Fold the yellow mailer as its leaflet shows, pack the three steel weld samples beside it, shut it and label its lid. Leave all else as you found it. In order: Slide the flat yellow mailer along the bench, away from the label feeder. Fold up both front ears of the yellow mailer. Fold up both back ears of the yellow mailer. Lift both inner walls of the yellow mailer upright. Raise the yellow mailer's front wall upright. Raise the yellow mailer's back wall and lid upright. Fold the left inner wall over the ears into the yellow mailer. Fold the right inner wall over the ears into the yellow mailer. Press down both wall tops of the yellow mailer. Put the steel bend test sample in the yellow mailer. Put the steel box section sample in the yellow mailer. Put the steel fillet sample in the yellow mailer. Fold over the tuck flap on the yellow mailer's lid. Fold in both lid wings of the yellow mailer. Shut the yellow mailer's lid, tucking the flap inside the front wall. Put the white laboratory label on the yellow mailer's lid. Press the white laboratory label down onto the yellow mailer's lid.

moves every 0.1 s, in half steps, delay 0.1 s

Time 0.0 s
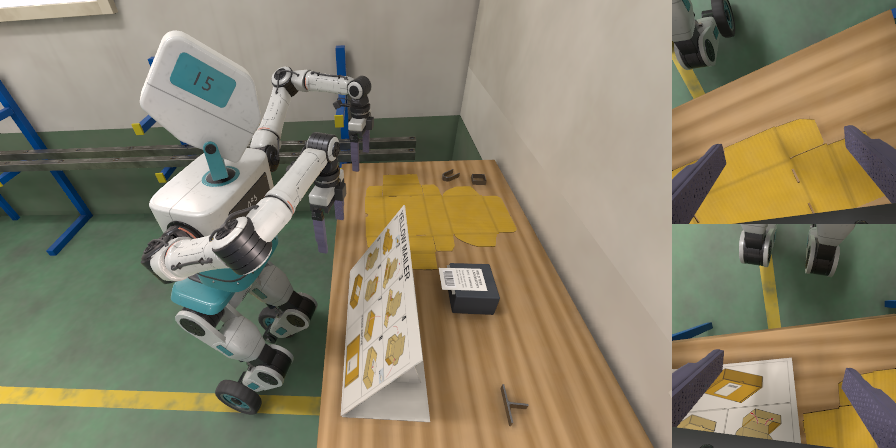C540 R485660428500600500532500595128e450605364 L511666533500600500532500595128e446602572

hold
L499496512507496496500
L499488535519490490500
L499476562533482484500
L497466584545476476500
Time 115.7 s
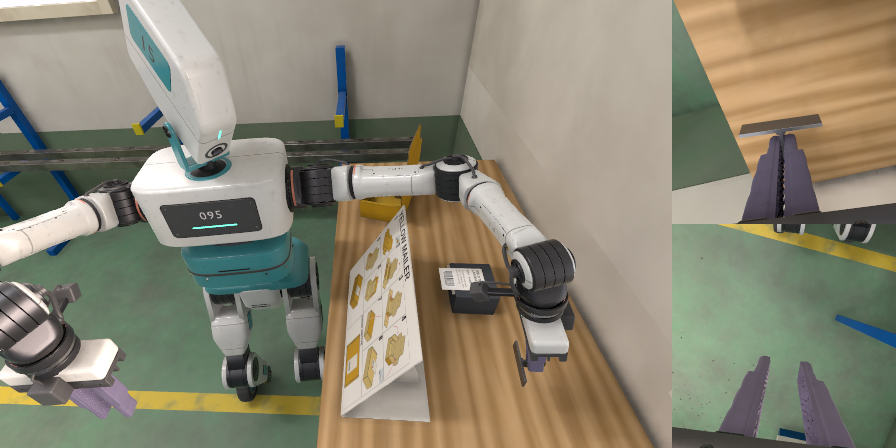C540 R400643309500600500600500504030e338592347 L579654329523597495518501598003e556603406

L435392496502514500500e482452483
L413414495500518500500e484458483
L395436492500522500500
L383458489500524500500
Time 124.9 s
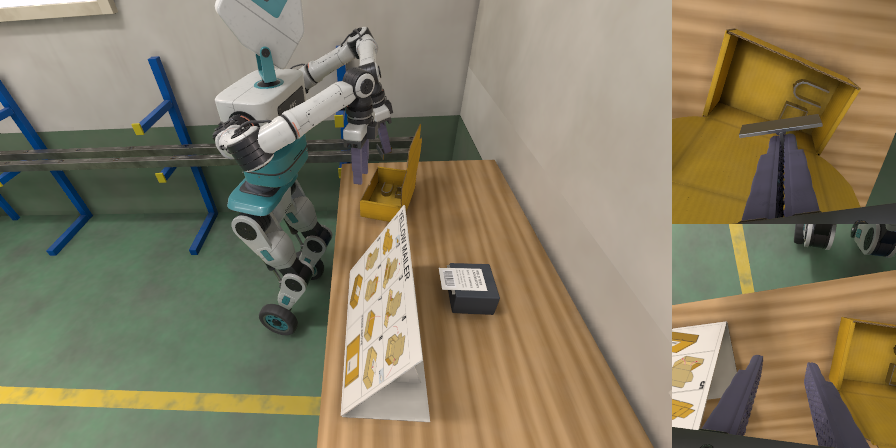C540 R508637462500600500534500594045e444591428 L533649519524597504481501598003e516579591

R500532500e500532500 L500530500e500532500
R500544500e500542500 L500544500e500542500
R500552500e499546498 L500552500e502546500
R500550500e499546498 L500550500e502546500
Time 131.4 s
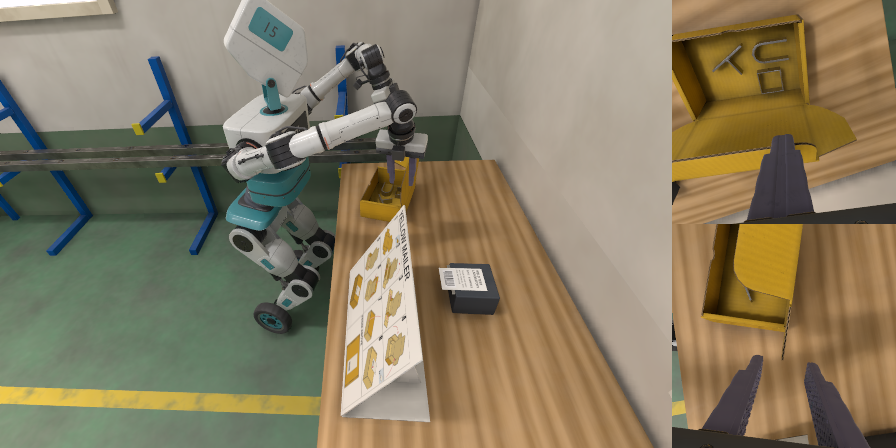C540 R538648470509597524594500465045e461603446 L545642533536592487535500594000e515597615

L502554500488500472500
L511552499487500468500e500508523
L518550494488500466500
L525546492488500466500
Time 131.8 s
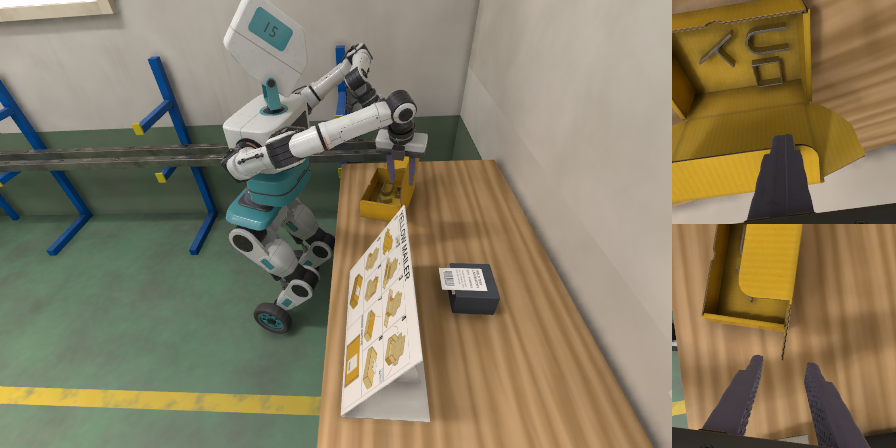C540 R539648470509597524594500465045e460603446 L544653533555581479535500594000e515600622

L511516497494500484500
L483462508505500514500
L474420512515498533500
L482408506516500541500
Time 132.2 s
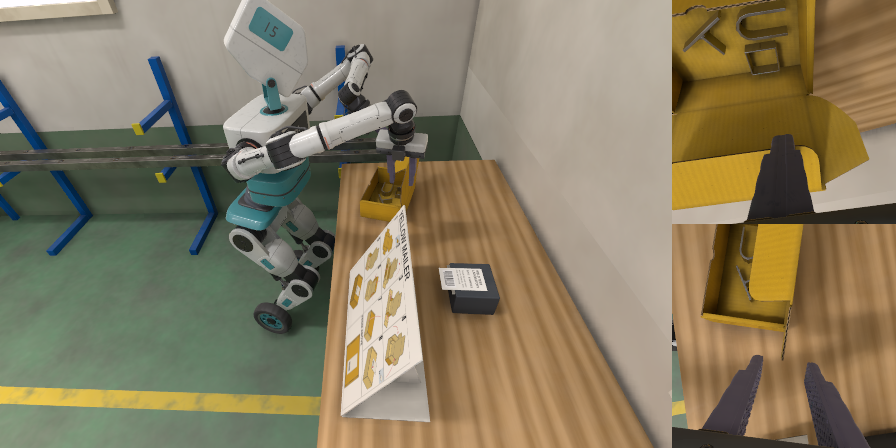C540 R539648470509597524594500465045e461603446 L546655533563574476535500594000e515600623

L500410502514496545540
L519416505510488544540
L530432512505476538540
L535466525497458530532
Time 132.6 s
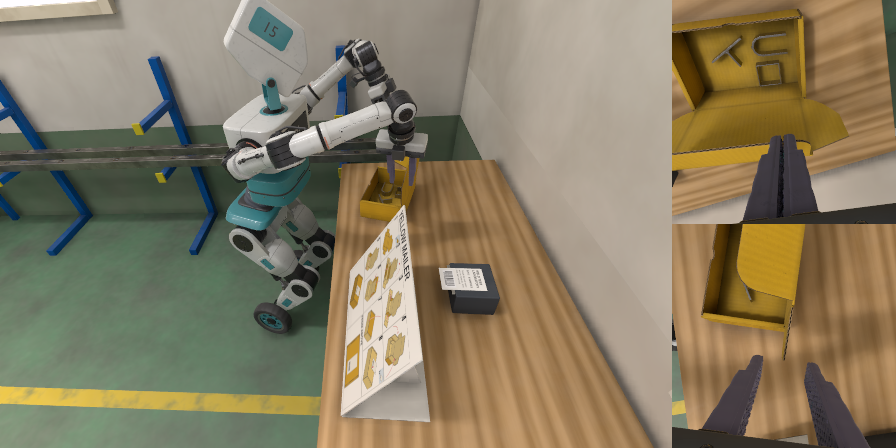C540 R539648470509597524594500465045e460603446 L545635534536592487531502595012e513594615

L538496538492444525500
L538508545488440524500
L538506545488440524500e504506509
L537506542490440522500
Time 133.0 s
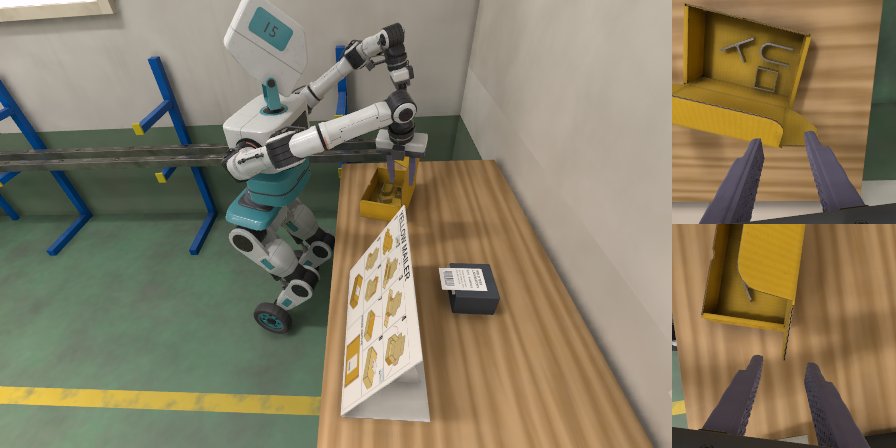C540 R539648470509597524594500465045e460603446 L553631542519598491493510599044e514595612

L535504540490440522500
L538508538490440524500
L537514534490440524500
L533530523490440522500
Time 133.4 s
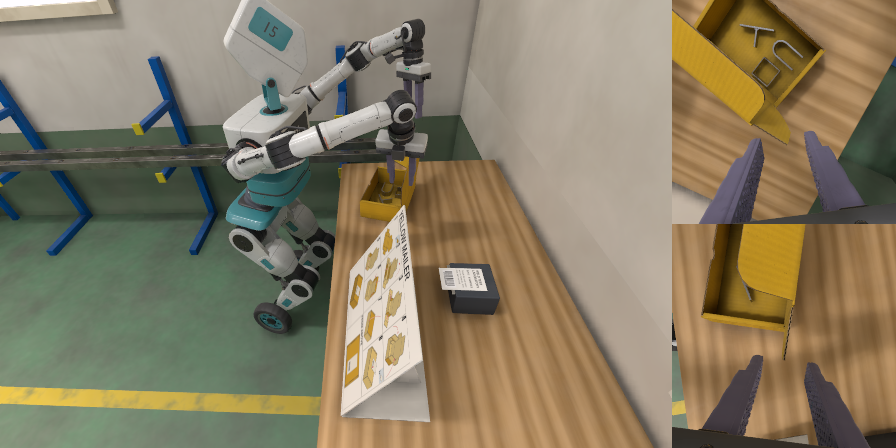C540 R539648470509597524594500465045e460603446 L561632550505599488448513585044e515597612

L530546512490442522500
L528560503490442524500
L523558498490446522500
L516542496493462513500
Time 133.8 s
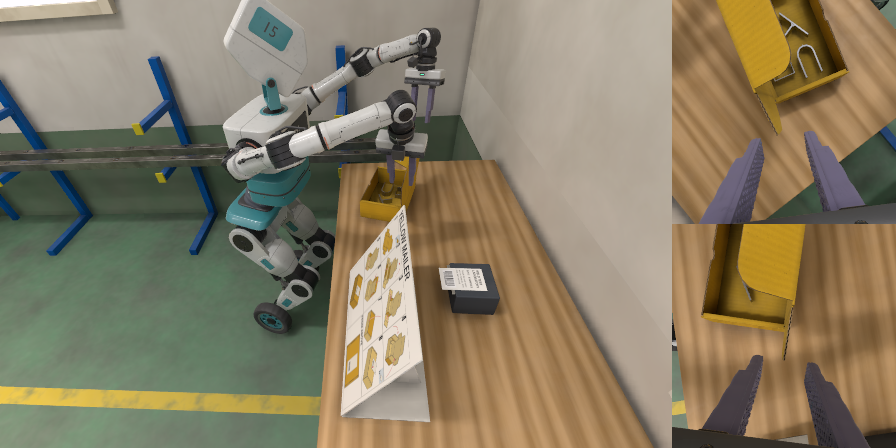C540 R539648470509597524594500465045e460603446 L567642554494598480415505552044e519603613

L509522498496480507500
hold
hold
L500500500
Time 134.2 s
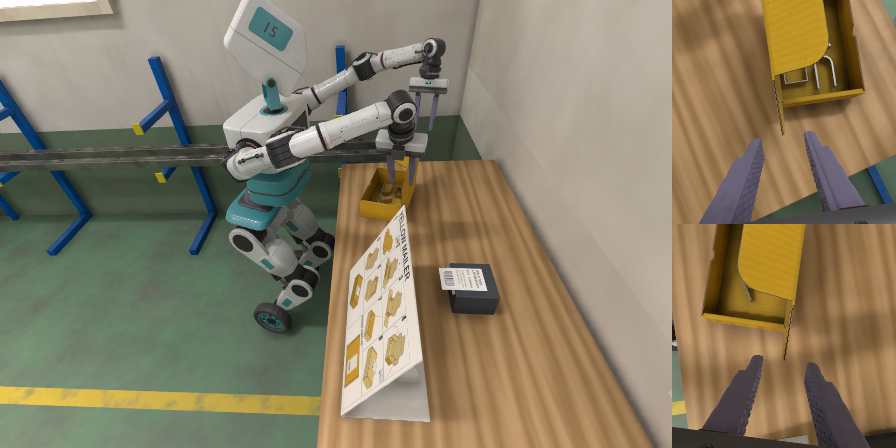C540 R539648470509597524594500465045e460603446 L570648553490597476406500535044e521607614

hold
R501508502 L500508498
R504526507500500502500 L498528491500498500500
R507546512 L497550487
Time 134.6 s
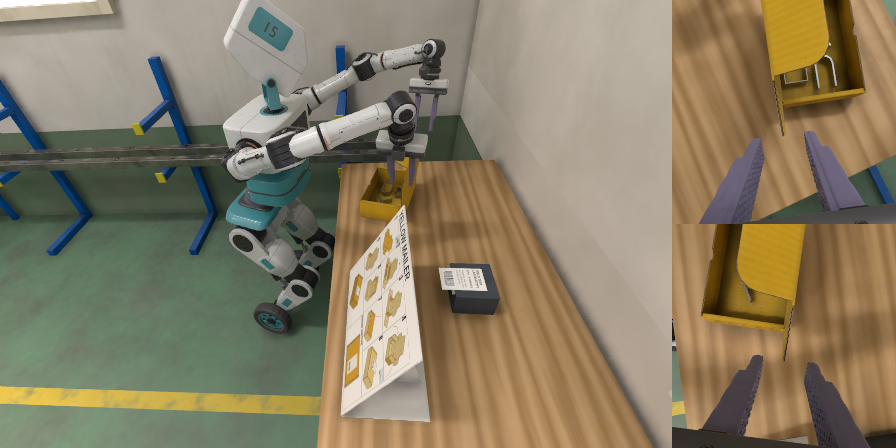C540 R539649471509597524594500465045e461603446 L570649553491597476406500535044e521607614

R508562517 L496564484
R506562516 L496562484e505518514
R503548511 L495546486
R502528507502500500460 L498526493500500500460
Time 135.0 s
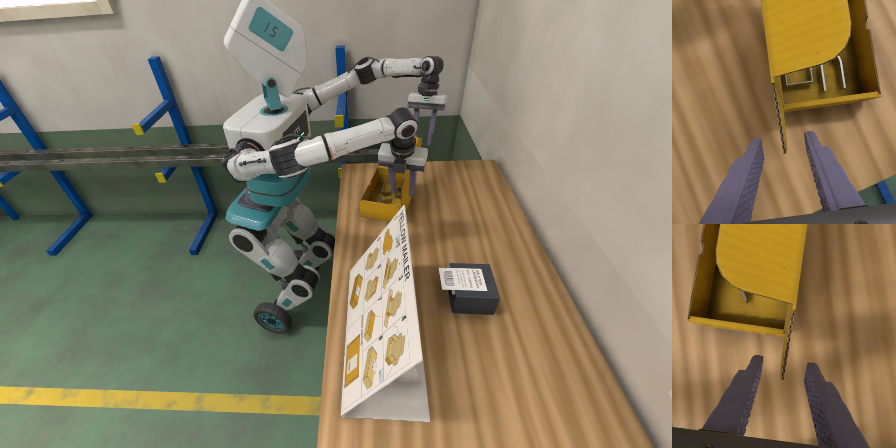C540 R540662474508597524594500465045e462608444 L569662550491597476406500535044e522612617

R501512504502500500460 L499512498500500500460
R500502502500500500460 L500504500500500500460
hold
R500498500500500500474 L500498500500500500468
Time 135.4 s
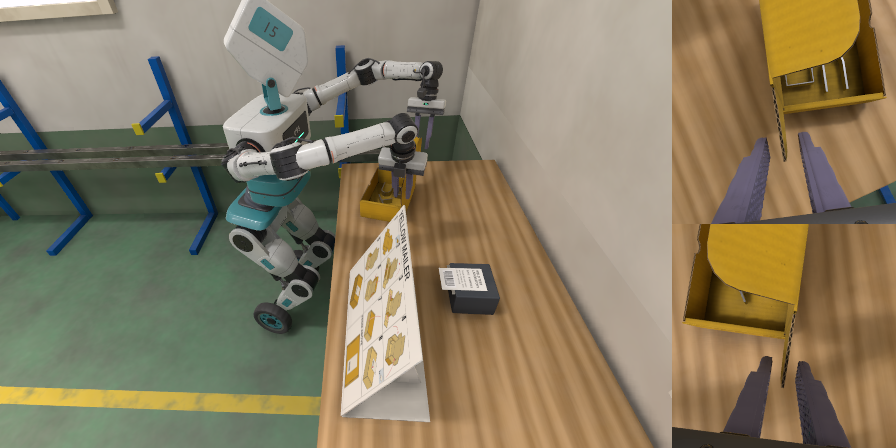C540 R540664475508597524594501465015e462609443 L568664549491597476406500535021e523613618

hold
R498500501500506500500 L498500501500494498500
R491500504500522500500 L491500502499478498500
R483500508500542500500 L483500504499460498500
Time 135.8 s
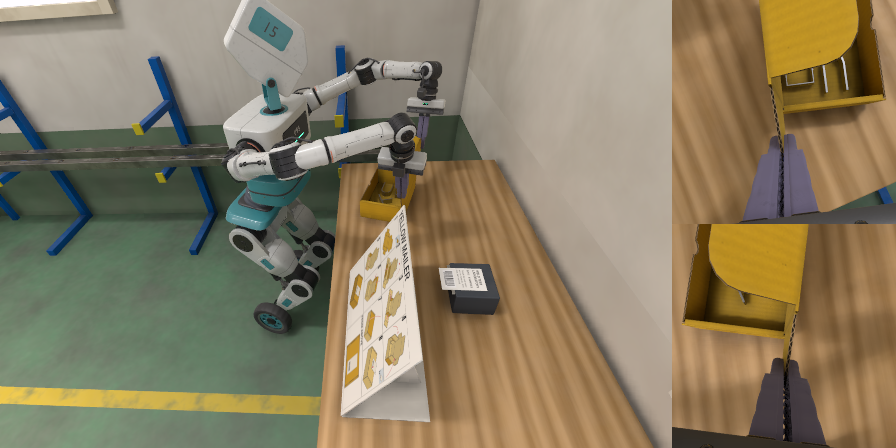C540 R540664475509597524592500462003e462609443 L568664549492597476405500531002e522613618

R476500515500560498500 L472500503499442498500
R472500522500572498500e452462486 L465500501497428497500
R472500528500578498500 L462500497497420497500
R475502533501582496500 L461502490497418497500
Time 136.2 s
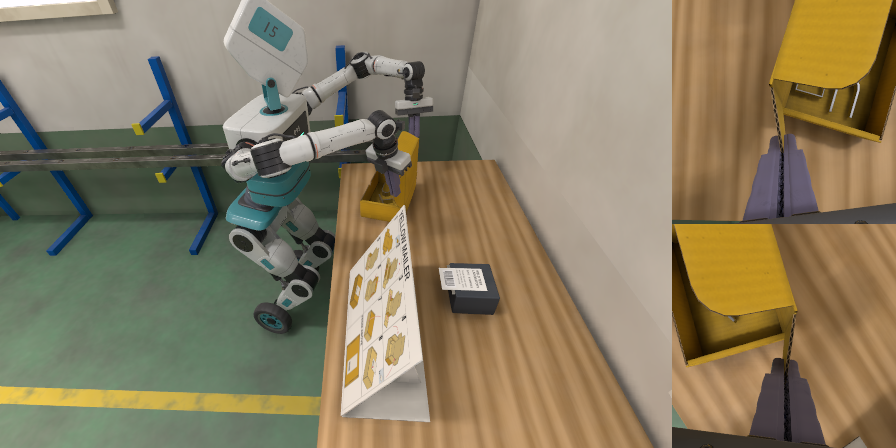C540 R535664478522596516565497424002e452603438 L561664550506596474401502485002e519610630

R481504536501584494500 L462504486495418495500e475458510
R484504539503582495500 L463504482493418494500e477452494
R488504540504580493500 L466504479493420496500e482454475
R493506537504576491500 L471504476491424494500
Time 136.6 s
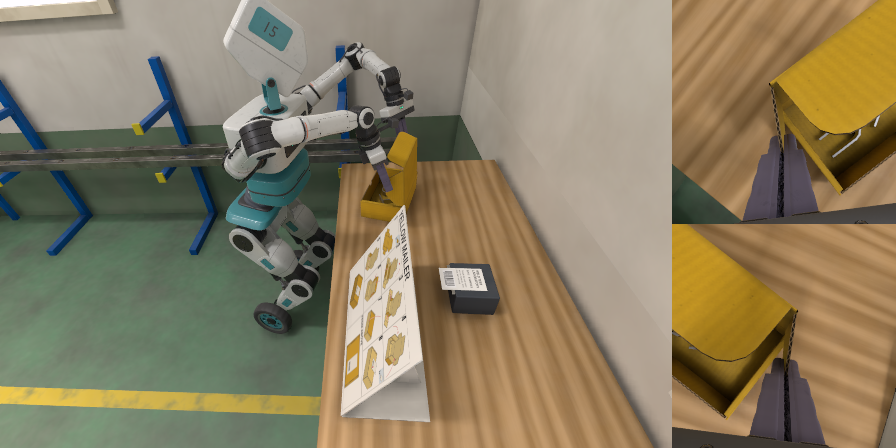C540 R531665486533594499509496400002e447593443 L553665547525594479429503430002e513602633

R498506534503568488500 L477506478490432491500
R497508528502556484500 L480508481488444489500
R495512521499540479500 L483512487486460482500
R488516516496524474500e494474533 L483516496487476476500
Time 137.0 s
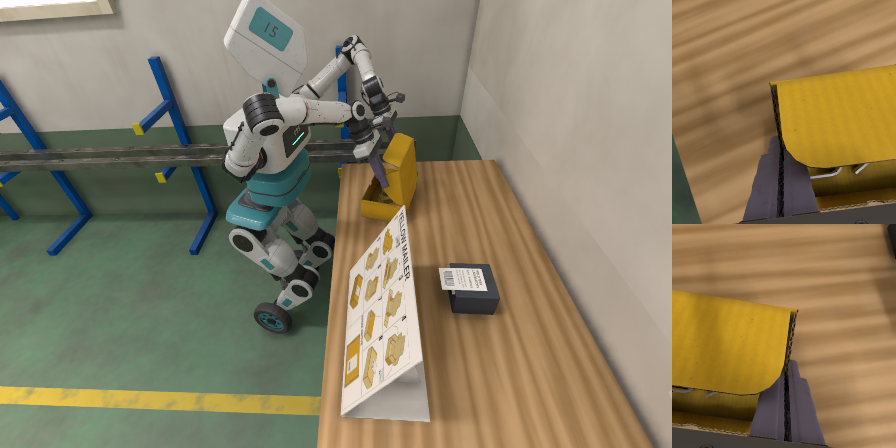C540 R530667493540590484462500407002e449583456 L548667542541590485468499405002e510593625

R483518510492510473500e494488515 L483518504488490472500
R484522506490504473500e502498509 L484522506491496471500
R484524504490502473500e509500513 L486524507491498471500
R484524504490500473500e517498523 L486524507491498471500
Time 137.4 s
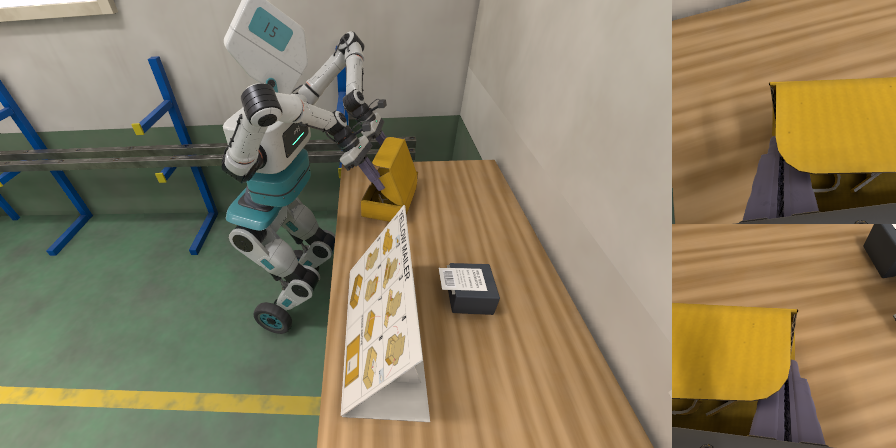C540 R527671495558578475457504410002e447579461 L545671542560578480474496404002e507590625

R487524503488498474500e523498533 L490524508493500471500
R487526503490498481500e525502531 L490524506495502478500e510504469
R489526503496498491500e522506520 L493526504499502489500e510506478
R489528501498496501500 L492526506502504499500e507508487
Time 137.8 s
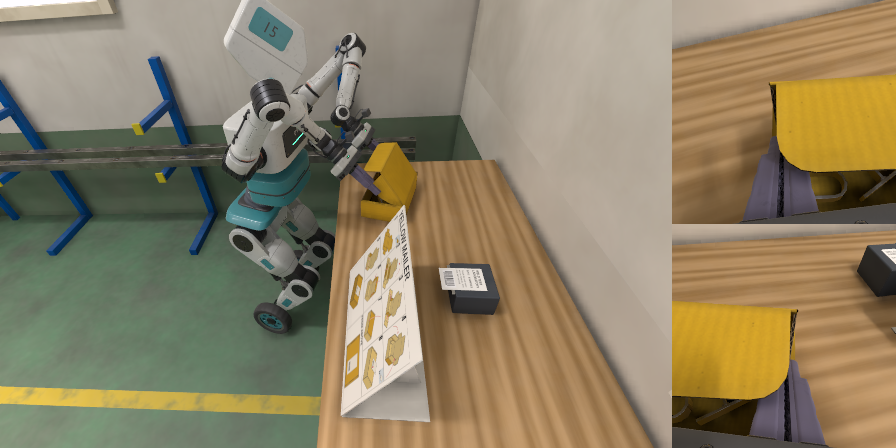C540 R524675496572563471459504409002e452579467 L542676544574563474471495404001e509590621

R489532501500494508500 L492530506507506504500
R489534501501494513500 L492534506508504508500
R492532500 L493530504509502515500
hold
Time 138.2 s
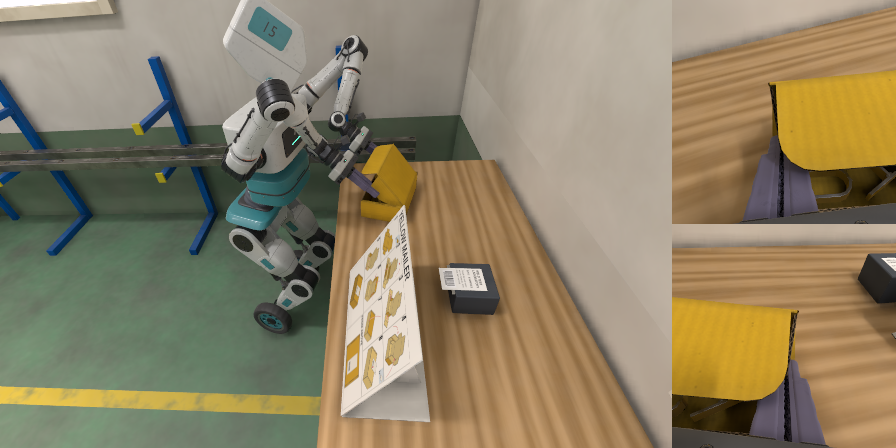C540 R523677495575560471462502407002e455580469 L542678544577557472468497405001e511592618

hold
R496522501 L497522503
hold
R496520501505500512516
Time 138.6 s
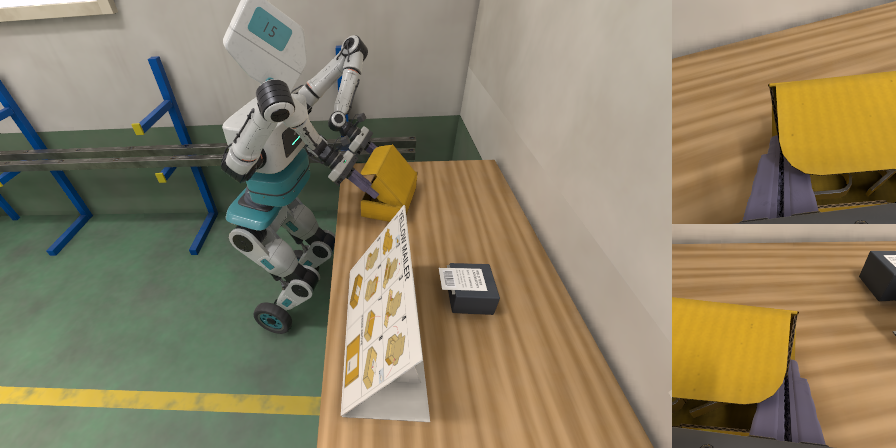C540 R523678496574561471463502407002e455581469 L541678544576559472468497405001e511592618

hold
hold
hold
R494496500502500509500
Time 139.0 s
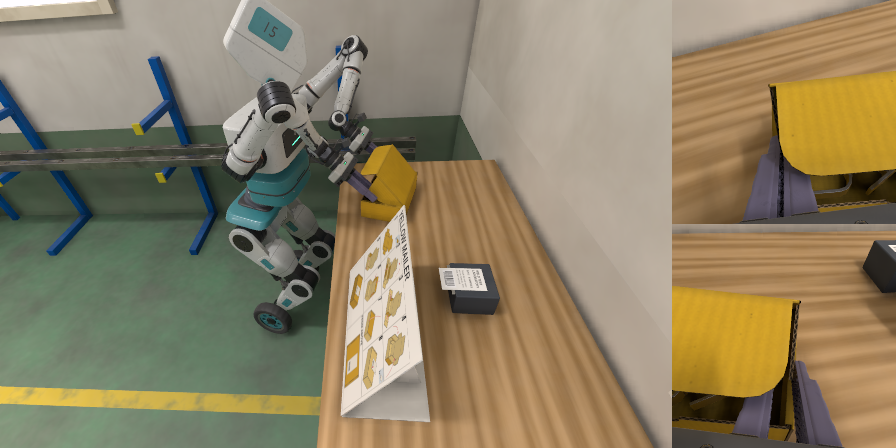C540 R522681496572564472463502407018e456581469 L541678544575559472468497405001e511592619

R478488505502496517500
R462486511506496524500e461494457
R448490518511498530500e461502449
R444492502513500532500
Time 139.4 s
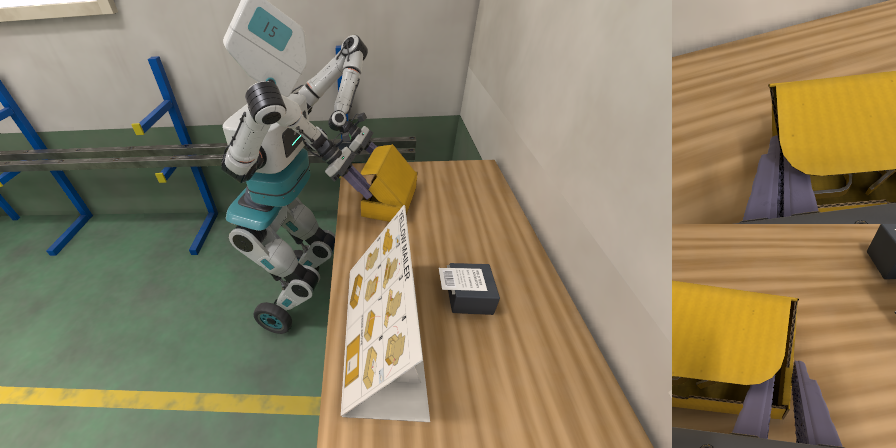C540 R516678497563574476464500407018e450579464 L541678544575560472468497405001e511592619

R449490475511500532500
R473476444513500532500e447542400
R508456419515500539500e457560401
R540444423516500541500
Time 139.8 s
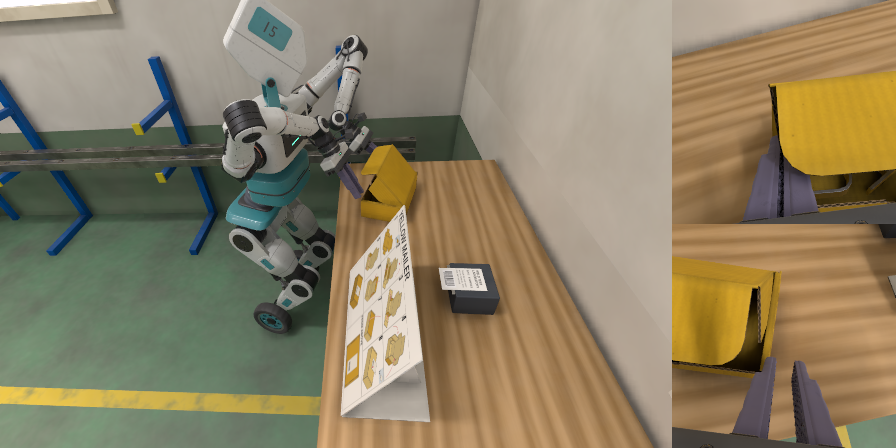C540 R508673490544588483464500407018e439583448 L541678544575560472468497405001e511592619

R561438454513500538500
R572438475510500533500
R576446501511500530500
R579458532510500525500
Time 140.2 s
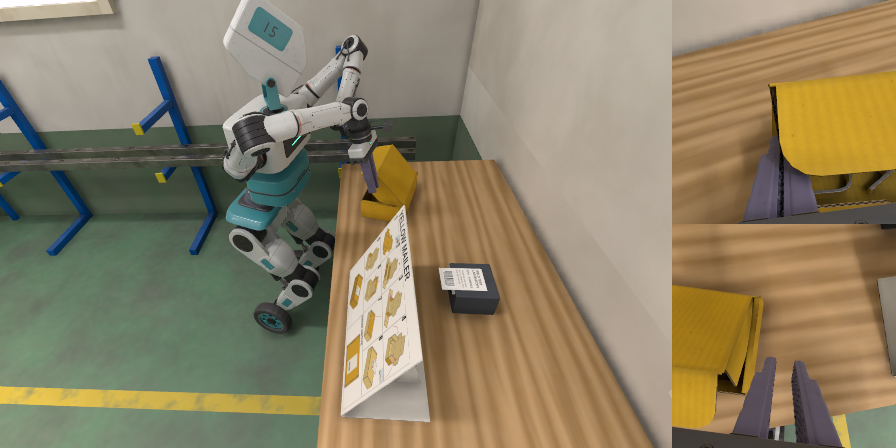C540 R521660481517598493464500407018e444590443 L541678544575560472468497405001e511592619

R578468561507500522500
R560486598506500518500
R542504622503500511500
R525518614501500504500
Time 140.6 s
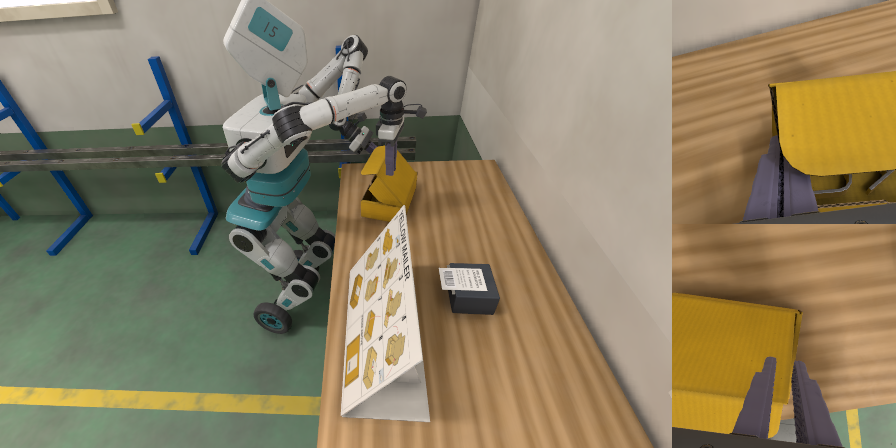C540 R534654497501600500464500407018e465593461 L541678544575560472468497405001e511592619

R513524588
R504536549e512502526
R498542518 L498520501505500512516
R498528501500500500500
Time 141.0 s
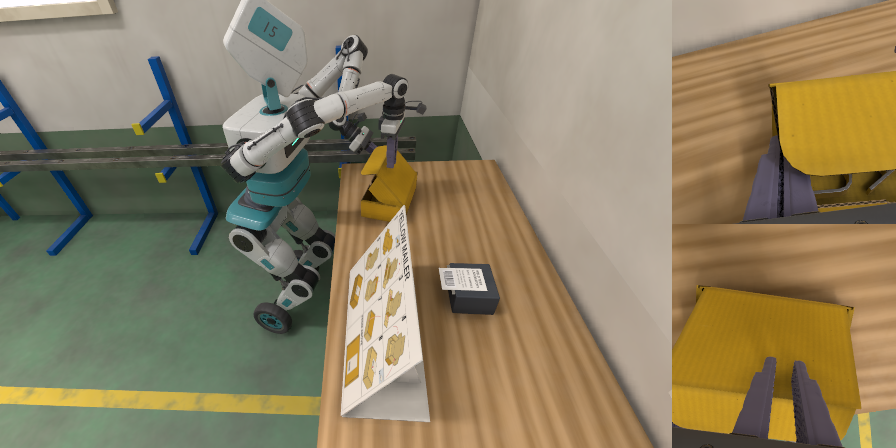C540 R536660513500600500464500407018e472596474 L541678544575560472468497405001e511592619

hold
R495510503
hold
hold
